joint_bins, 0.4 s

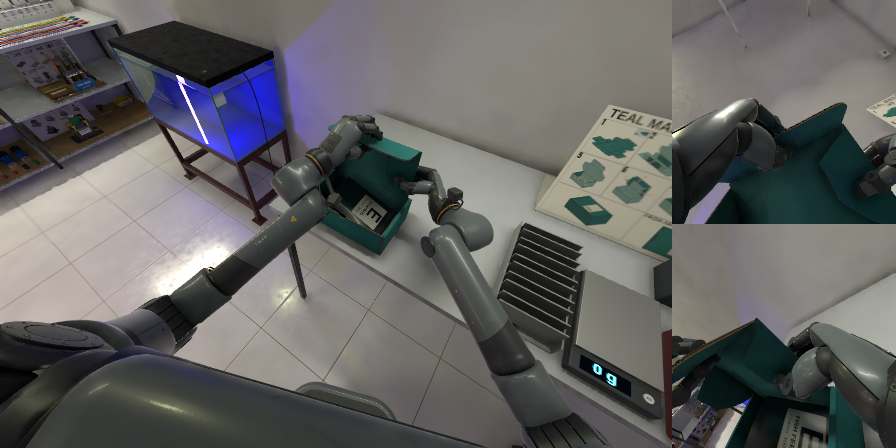R joints 12 19 -27 101 23 -20 84, 643 -24 930, 32 93 -18, 95 -32 -1, 12, tips 17 35 121, 25 63 125, 6 64 125, -14 64 121. L joints 15 26 -28 104 1 -1 35, 649 51 1022, 71 -57 -41, -38 19 -91, 0, tips 17 -41 122, 24 -54 123, 6 -55 123, -13 -55 121. Torso joints 631. Base. Camera 121 18 1378, 59 14 -79, 23 -97 0

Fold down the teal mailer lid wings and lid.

135 153 118 132 154 133 126 70 128 118 129 129 136 128 128 136 128 127 135 128 128 128 128 128 128 128 128 0 128 128 128 128 128 128 128 128 128 128 128 128 128 128 128 128
